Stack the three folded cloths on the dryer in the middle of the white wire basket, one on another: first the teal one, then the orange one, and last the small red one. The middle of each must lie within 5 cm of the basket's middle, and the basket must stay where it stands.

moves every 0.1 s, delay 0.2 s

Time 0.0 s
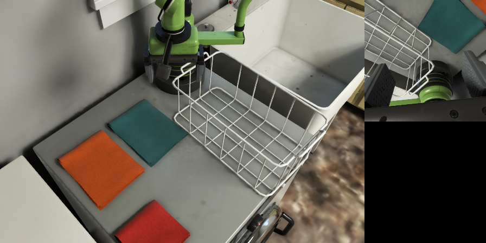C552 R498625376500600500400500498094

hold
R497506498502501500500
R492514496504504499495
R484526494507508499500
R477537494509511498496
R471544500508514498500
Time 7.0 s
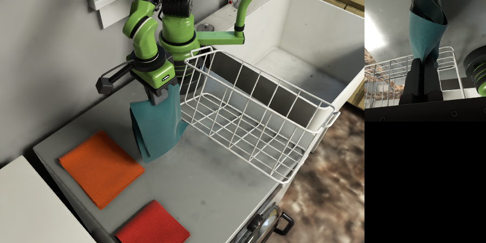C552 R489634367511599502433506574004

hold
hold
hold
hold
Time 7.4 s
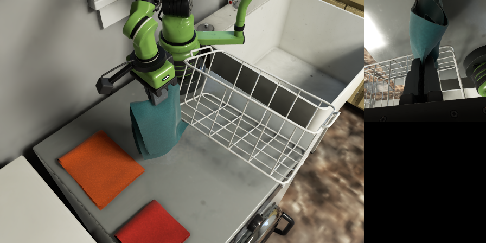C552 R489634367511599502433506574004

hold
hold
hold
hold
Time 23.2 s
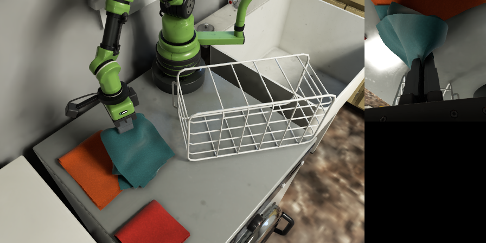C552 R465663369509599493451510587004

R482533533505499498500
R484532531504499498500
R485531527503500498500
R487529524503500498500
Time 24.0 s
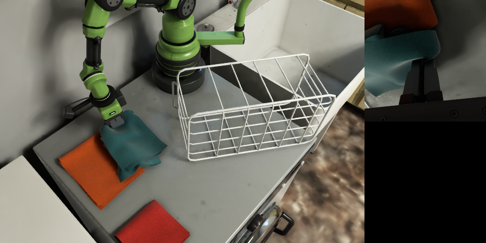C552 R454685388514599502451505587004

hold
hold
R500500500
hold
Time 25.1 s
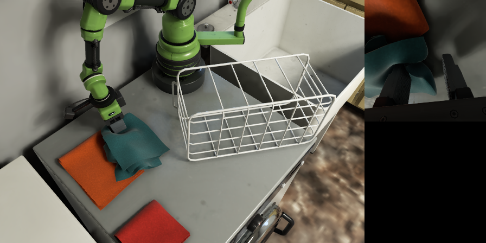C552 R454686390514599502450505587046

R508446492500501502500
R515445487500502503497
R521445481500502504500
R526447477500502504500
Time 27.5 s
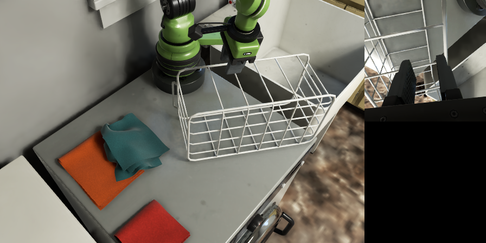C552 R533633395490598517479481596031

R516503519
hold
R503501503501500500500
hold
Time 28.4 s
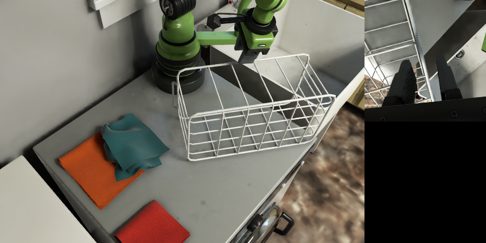C552 R540634405487597521483477596031

R500513503494501493500
R499512503494500494500
R499511503494500496500
R499511503495500498500
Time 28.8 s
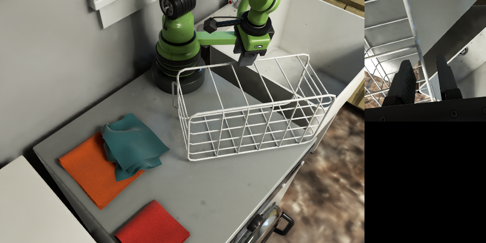C552 R540638406493598516482483597031

R499513503497500499500
R499513503
hold
hold
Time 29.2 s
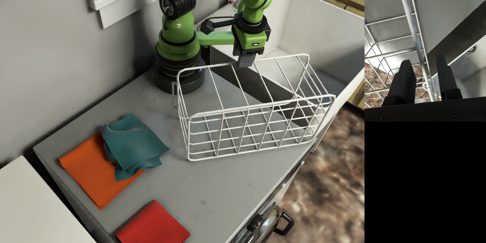C552 R540639406499600508482492598031

hold
R499503502504500501513
R500494500503500501534
R502489495498500500500
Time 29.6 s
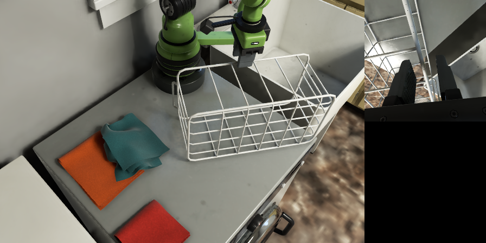C552 R540639406499600506482494598031

R505487491492500499530
R507492487486500498500
R508499486482500497509
R508506486482500497500
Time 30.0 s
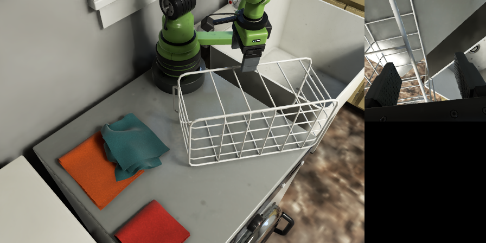C552 R541636405499600503482496598085

R506509488483500497500
R504512490485500498500
R503513492487500498500
R502513494489500498500
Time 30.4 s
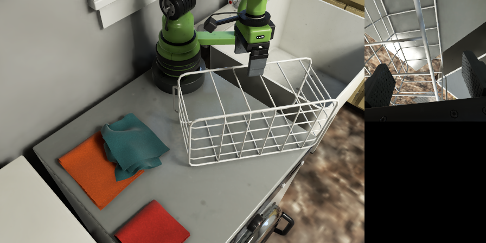C552 R544637400502599483482517597094

R502512495491500497497
R501507494494500498500
R501502493497500499492
R501497491
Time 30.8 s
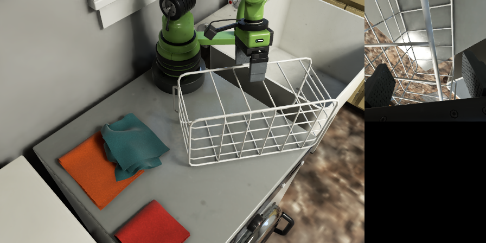C552 R544642397505595469483531593093

R502494490500500500492
R502492490
R502491490500500500495
R502491489
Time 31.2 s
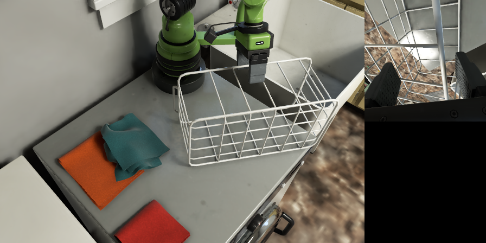C552 R545642395506594467483534593077

R502491488500500500496
R502491488
R502492488500500500496
R502492488
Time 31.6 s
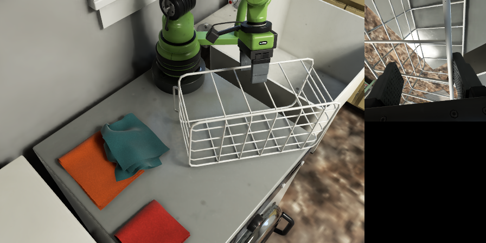C552 R546639391506594467483533593068

R502493487499500500497
R502493487
R502494487
R502494487500500500500
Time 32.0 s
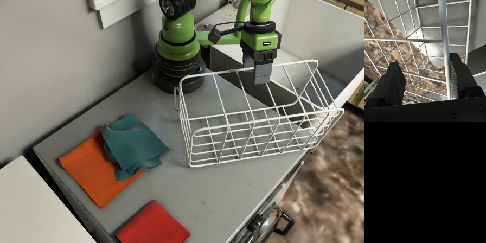C552 R546636387506594467483533593062

R502495487
R502496491
R501498495500500500497
hold
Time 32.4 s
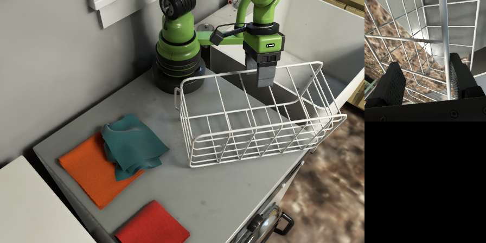C552 R547634382506594467483534593062

hold
hold
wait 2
R501498496496500499497
R501495491492500499500
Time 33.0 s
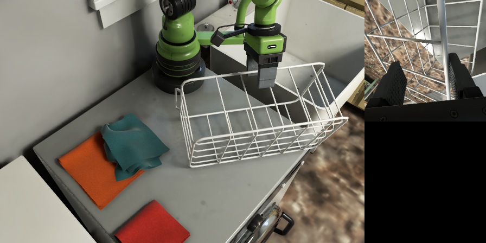C552 R547633381506594467483534593059

R502494487489500498484
R502494485487500498476
R503496485488500498500
R503497485490500498497
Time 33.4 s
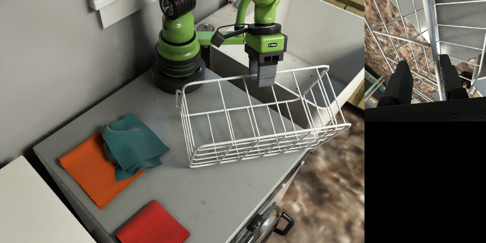C552 R548632378507591459484542589032

R503499485493500499500
R503500485494500499500
R503500485
R503500485497500499497
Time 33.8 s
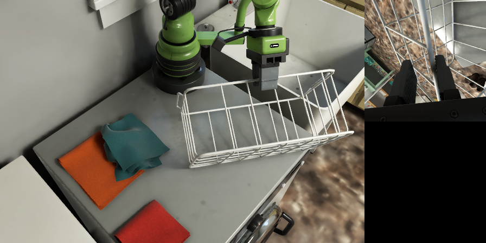C552 R549631373509585449484552584029

R502500485
R502500486498500500500
R502500486498500500500
R502500486
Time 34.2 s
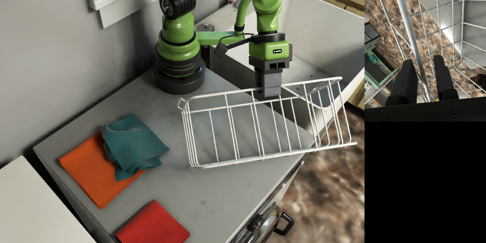C552 R550631368510584446485555582026

R502501485
R502501486499500500497
hold
R501501496
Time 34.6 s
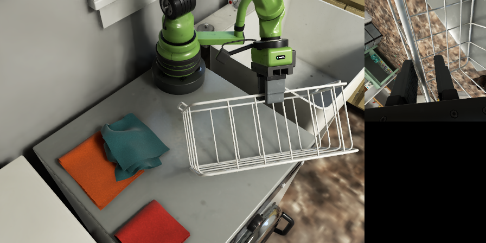C552 R551631363510583445485556581026

hold
hold
hold
hold
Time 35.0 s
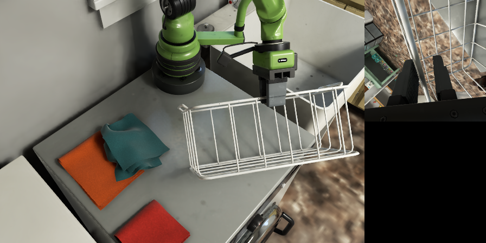C552 R551631361510582444485557581024

hold
R500502496499500500500
R501503492497500499496
R502504488497500499500
R502505487497500499496
R502506486497500500500
R502506486497500500497
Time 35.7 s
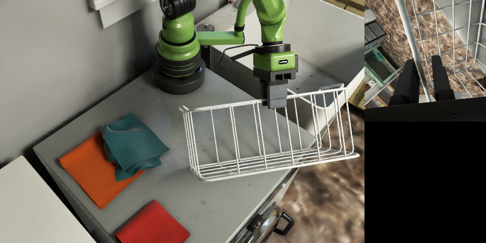C552 R552631359511580441485560579021

R502506486497500500500
R501507486
R501506485499500500500
R501506485499500500500
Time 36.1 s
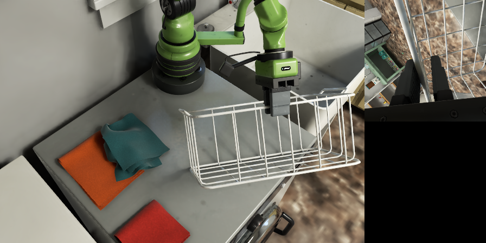C552 R553632354511577438486563576018

R502505486
R503503486498500500483
R502501489
R502500492
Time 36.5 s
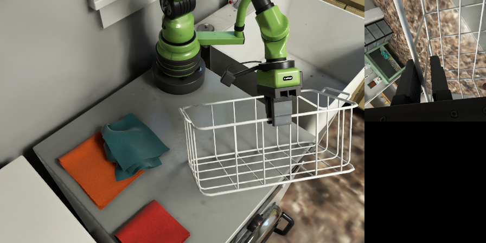C552 R553634349512576437486565575017

hold
R500500498
hold
hold
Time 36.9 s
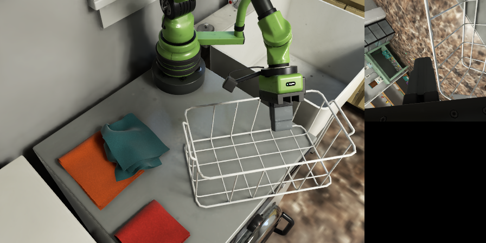C552 R554634346511576436486565574000

hold
R500500503501495504510
R499500506502489509508
R499500510503482515500
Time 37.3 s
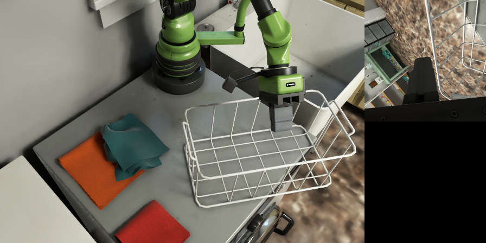C552 R554634346511576436486565574000

R498501513504476520503
R498501515504472522500
R497501515505470523504
R497501515505469523500
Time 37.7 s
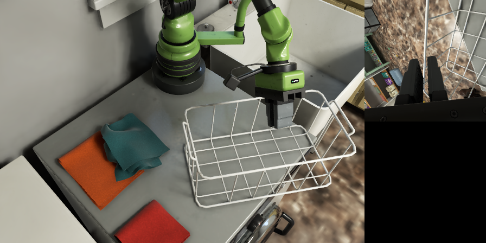C552 R553634349511580441458558570010

R497501515505468522505
R497501516505467521500
R497501516505466520503
R497501516506466520500
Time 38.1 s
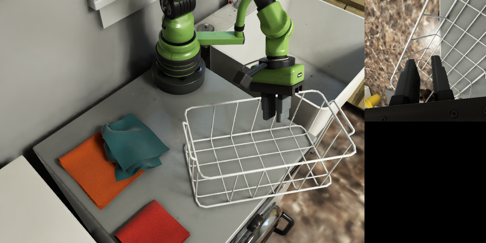C552 R552635354509585449423539551020

R498502516506466519503
R498502516506465518500
R497503516506465517503
R497503516506464516500
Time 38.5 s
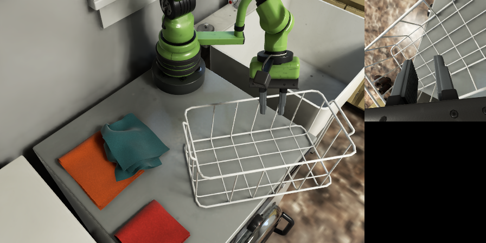C552 R551635360508590457403516517026

R497504516506464515503
R497504516506464514500
R497505516506464513500
R497505516507463513500
